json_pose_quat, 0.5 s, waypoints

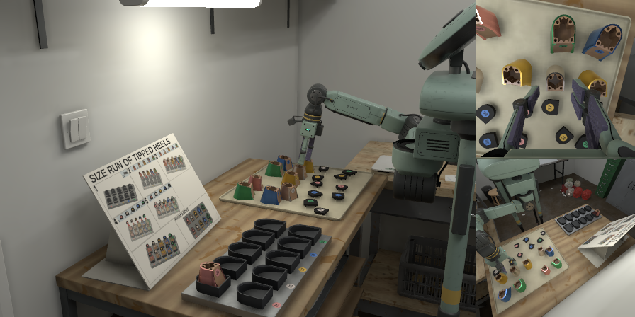R 660 -303 935, 18 3 -98, 15 -99 0, 57. Base. Camera 82 1337 1451, 44 -85 -29, -89 -46 -2
{"arm": {"position": [0.660, -0.303, 0.935], "rotation": [0.007, -0.993, -0.076, -0.092], "gripper": 0.057}, "base": [0.000, 0.000, 0.000]}

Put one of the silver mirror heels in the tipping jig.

{"arm": {"position": [0.664, -0.302, 0.910], "rotation": [0.006, -0.993, -0.075, -0.092]}}
